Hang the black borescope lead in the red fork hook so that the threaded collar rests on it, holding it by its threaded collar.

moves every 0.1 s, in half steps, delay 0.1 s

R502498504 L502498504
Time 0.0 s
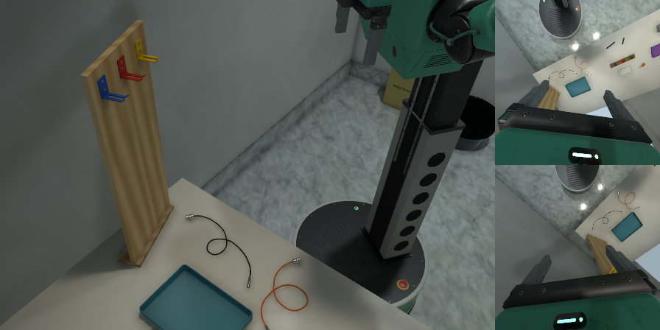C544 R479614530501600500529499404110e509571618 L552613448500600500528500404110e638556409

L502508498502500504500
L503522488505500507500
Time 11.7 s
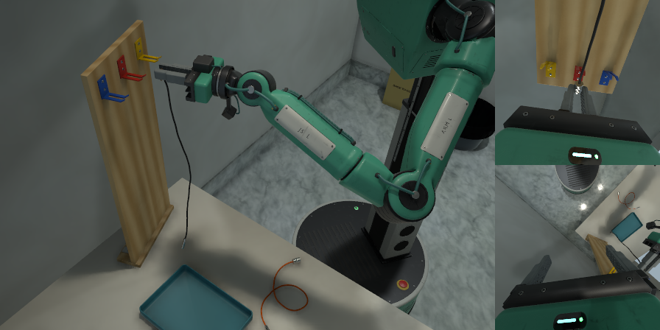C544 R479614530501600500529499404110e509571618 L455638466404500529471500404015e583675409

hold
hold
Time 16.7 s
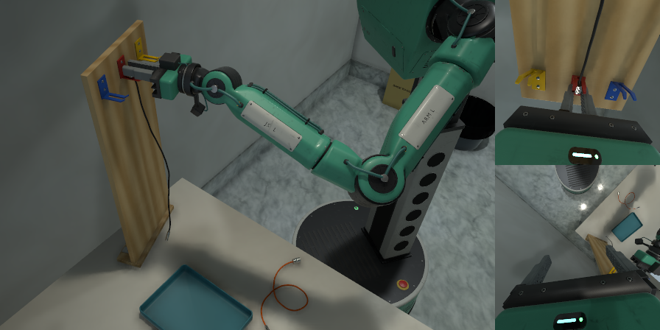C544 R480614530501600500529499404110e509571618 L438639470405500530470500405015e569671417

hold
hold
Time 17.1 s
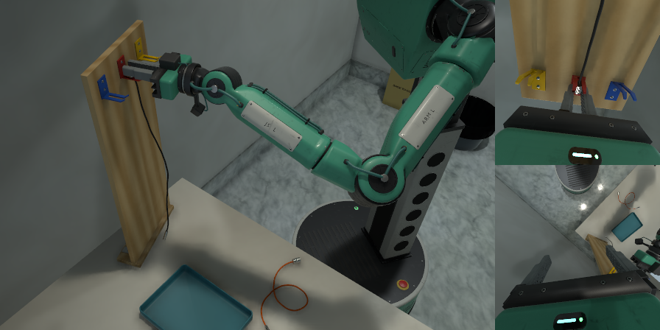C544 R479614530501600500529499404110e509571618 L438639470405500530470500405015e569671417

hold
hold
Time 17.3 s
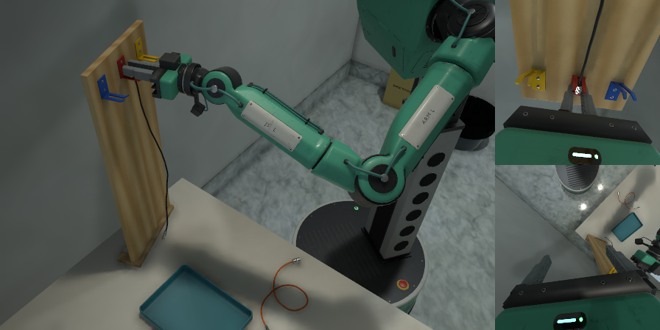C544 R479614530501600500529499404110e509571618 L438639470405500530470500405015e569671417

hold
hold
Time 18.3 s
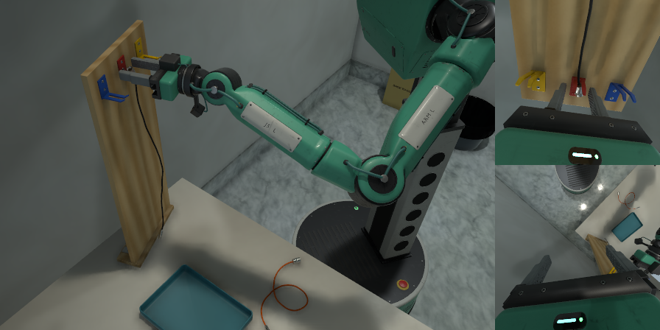C544 R479614530501600500529499404110e509571618 L437640471405500530470500405045e569672417

L516492498
L527492493
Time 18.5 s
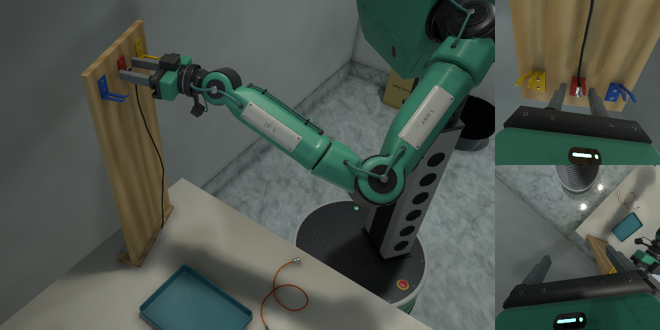C544 R479614530501600500529499404110e509571618 L438640470405500530470500405045e570672416

L549490486
L568490480
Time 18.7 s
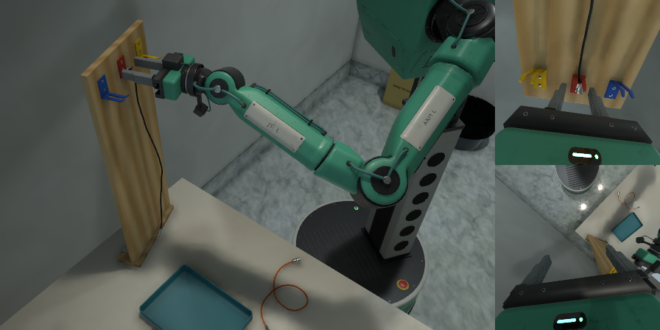C544 R479614530501600500529499404110e509571618 L443639469405500530470500405045e573672414

L585492472
L595494471
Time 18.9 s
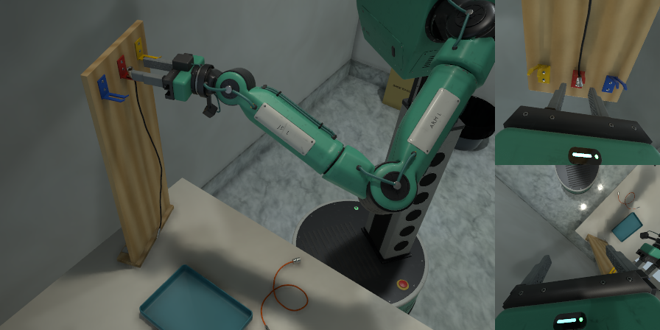C544 R479614530501600500529499404110e509571618 L451638466405500530470500405045e580674410

L585494474
L564494480
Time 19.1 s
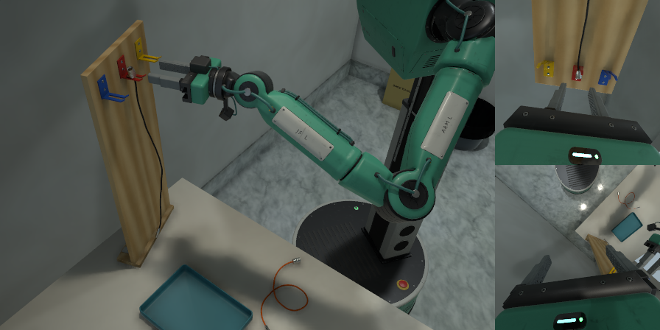C544 R480614530501600500529499404110e509571618 L459638464405500530470500405045e588674405

L533496492
hold
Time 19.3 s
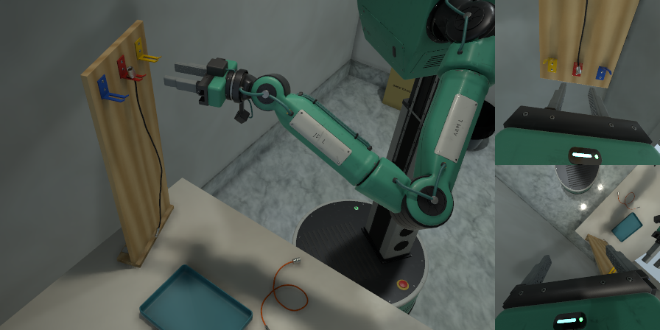C544 R480614530501600500529500404110e509571618 L465637461405500530470500405045e592674404

hold
hold
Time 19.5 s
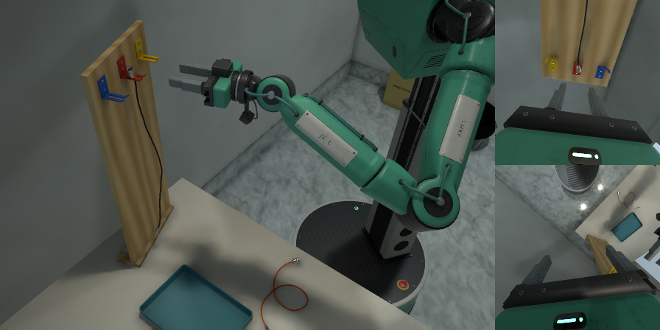C544 R479614530501600500529500404110e509571618 L465637462405500530470500405045e592674403

L504498502
hold
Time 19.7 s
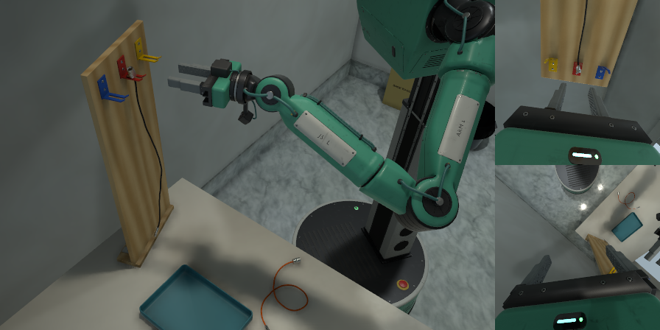C544 R479614530501600500529500404110e509571618 L465637462405500530470500405045e592674403

hold
hold
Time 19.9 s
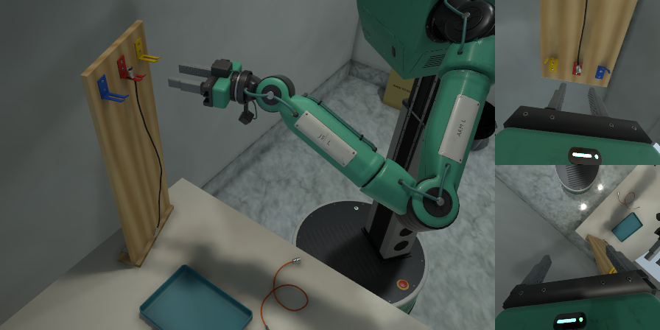C544 R480614530501600500529500404110e509571618 L465637461405500530470500405045e592674403

hold
hold
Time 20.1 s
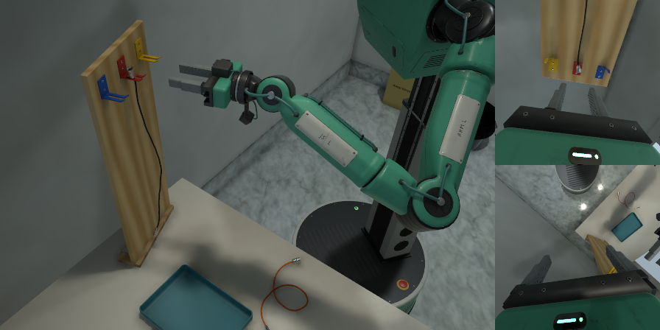C544 R480614530501600500529500404110e509571618 L465637461405500530470500405045e592674403

hold
hold
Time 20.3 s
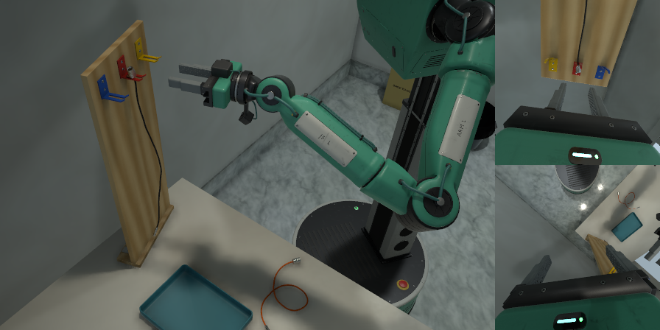C544 R479614530501600500529499404110e509571618 L465638461405500530470500405045e592674403

hold
hold
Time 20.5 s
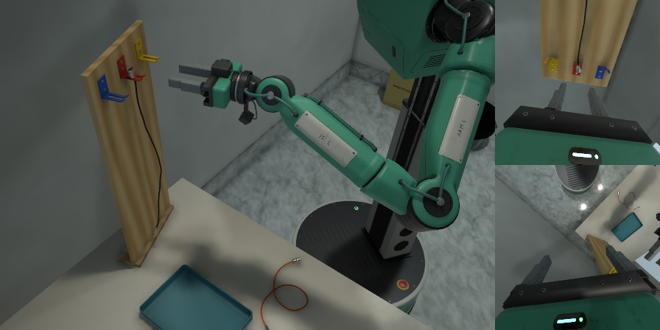C544 R479614530501600500529500404110e509571618 L465637461405500530470500405045e592674403

hold
hold
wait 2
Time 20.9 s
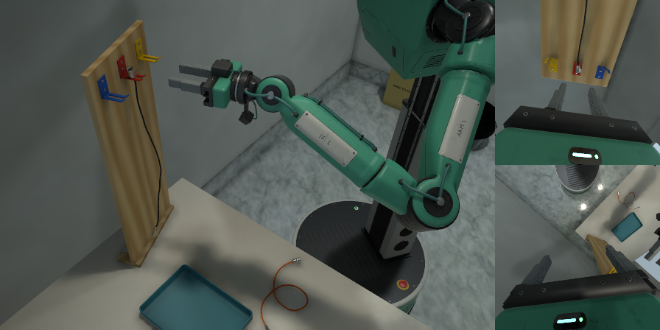C544 R479614530501600500529500404110e509571618 L465637461405500530470500405045e592674403

hold
hold
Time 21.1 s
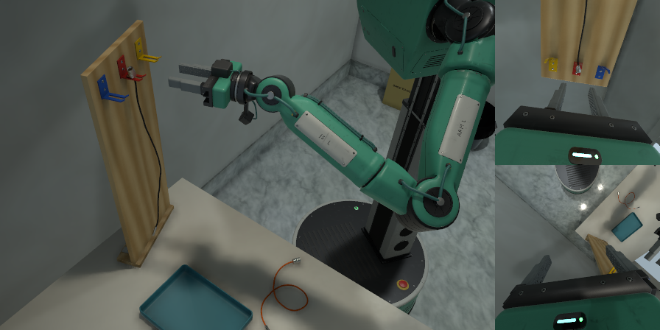C544 R479614530501600500529500404110e509571618 L465637461405500530470500405045e592674403

hold
hold
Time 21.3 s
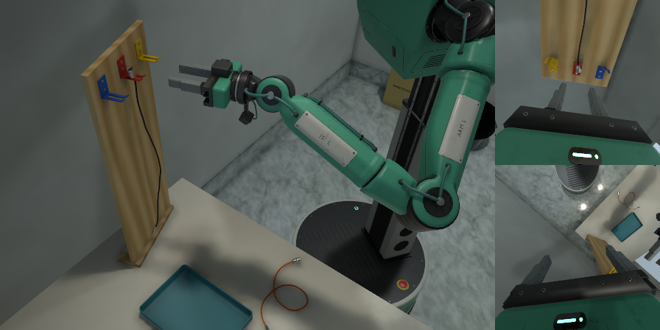C544 R479614530501600500529500404110e509571618 L465637461405500530470500405045e592674403

hold
hold
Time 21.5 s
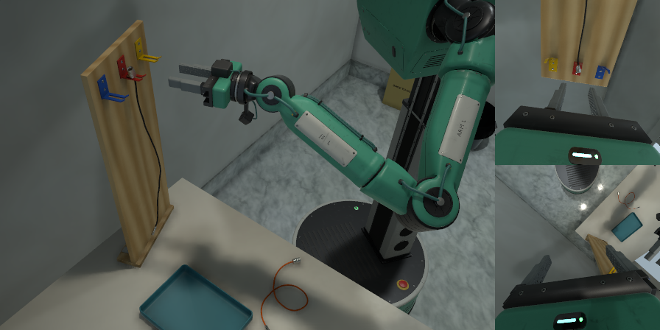C544 R479614530501600500529500404110e509571618 L465637461405500530470500405045e592674403

hold
hold
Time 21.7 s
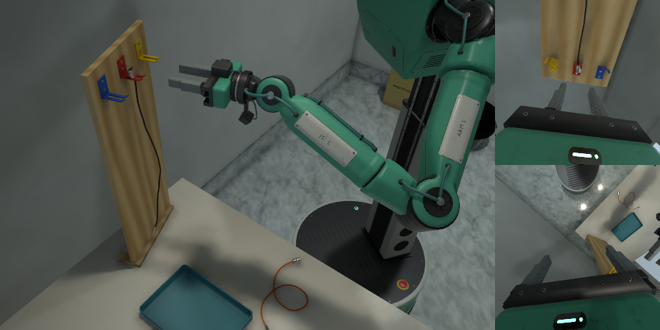C544 R479614530501600500529500404110e509571618 L465637461405500530470500405045e592674403

hold
hold
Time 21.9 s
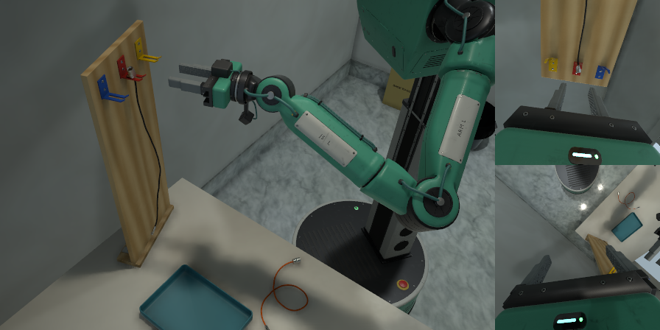C544 R479614530501600500529500404110e509571618 L465637461405500530470500405045e592674403

hold
hold
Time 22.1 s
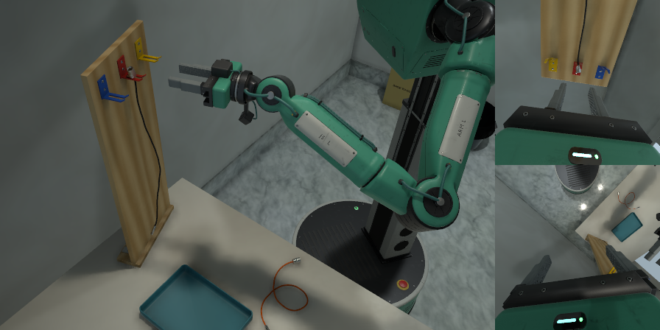C544 R479614530501600500529500404110e509571618 L465637461405500530470500405045e592674403

done
